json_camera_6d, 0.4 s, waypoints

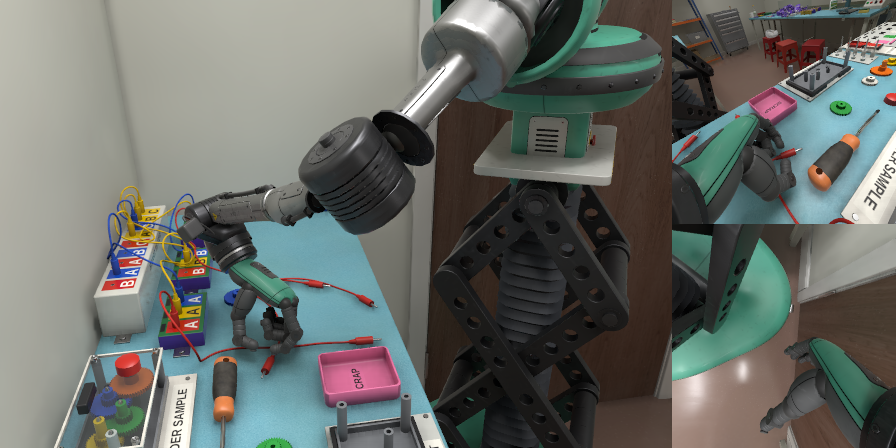R 481 298 1393, 66 75 8, -62 48 63, 96, tips 15 -12 123, 21 106 124, 4 106 125, -13 107 122, -28 104 102. L -102 186 795, -8 100 -3, -97 -7 23, 8, tips 17 -31 106, 18 -64 108, 6 -44 74, -10 -40 66, -22 -39 60. Base. Camera 1319, -3 -91 -42
{"right": {"position": [0.481, 0.298, 1.393], "rotation": [-0.434, 0.462, -0.774, -0.616, 0.475, 0.629], "gripper": 0.096, "thumb": [0.015, -0.012, 0.123], "index": [0.021, 0.106, 0.124], "middle": [0.004, 0.106, 0.125], "ring": [-0.013, 0.107, 0.122], "little": [-0.028, 0.104, 0.102]}, "left": {"position": [-0.102, 0.186, 0.795], "rotation": [-0.225, -0.044, -0.973, -0.971, -0.072, 0.228], "gripper": 0.008, "thumb": [0.017, -0.031, 0.106], "index": [0.018, -0.064, 0.108], "middle": [0.006, -0.044, 0.074], "ring": [-0.010, -0.040, 0.066], "little": [-0.022, -0.039, 0.060]}, "base": [0.000, 0.000, 0.000]}

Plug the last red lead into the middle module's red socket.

{"right": {"position": [0.481, 0.298, 1.392], "rotation": [-0.434, 0.461, -0.774, -0.616, 0.475, 0.629], "gripper": 0.096, "thumb": [0.015, -0.012, 0.123], "index": [0.021, 0.106, 0.124], "middle": [0.004, 0.106, 0.125], "ring": [-0.013, 0.107, 0.122], "little": [-0.028, 0.104, 0.102]}, "left": {"position": [-0.092, 0.209, 0.803], "rotation": [-0.224, -0.043, -0.974, -0.971, -0.072, 0.227], "gripper": 0.008, "thumb": [0.017, -0.031, 0.107], "index": [0.018, -0.063, 0.108], "middle": [0.006, -0.044, 0.075], "ring": [-0.010, -0.040, 0.066], "little": [-0.021, -0.039, 0.060]}, "base": [0.000, 0.000, 0.000]}
